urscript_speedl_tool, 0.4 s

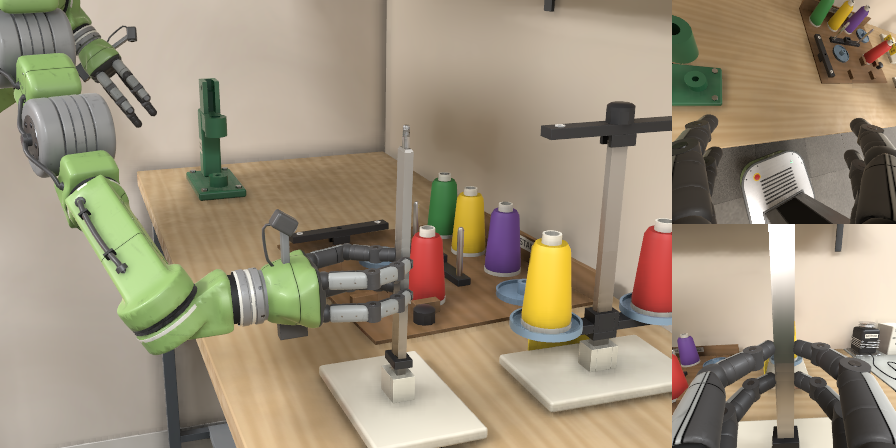R 63 354 902, 96 -3 28, 28 -1 -96, 14, tips 19 -15 147, 18 16 146, -18 15 146, -18 -15 146. L -371 305 1646, 62 76 -20, 13 -35 -93, 126, tips 18 74 147, 18 -74 147, -18 -74 147, -18 74 147. Base. Camera 516, 0 31 95, 100 1 0

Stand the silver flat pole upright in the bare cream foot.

speedl(in_tool([-0.003, 0.003, 0.000, 0.00, 0.00, 0.00]), a=5) # right
rq_move(255) # right
set_thumb([0.000, 0.000, 0.000]) # right
set_index([0.000, 0.000, 0.000]) # right
set_middle([0.000, 0.000, 0.000]) # right
set_ring([0.000, 0.000, 0.000]) # right
speedl(in_tool([0.000, 0.000, 0.000, 0.00, 0.00, 0.00]), a=5) # left
rq_move(0) # left
set_thumb([0.000, 0.000, 0.000]) # left
set_index([0.000, 0.000, 0.000]) # left
set_middle([0.000, 0.000, 0.000]) # left
set_ring([0.000, 0.000, 0.000]) # left
set_base([0.000, 0.000, 0.000])
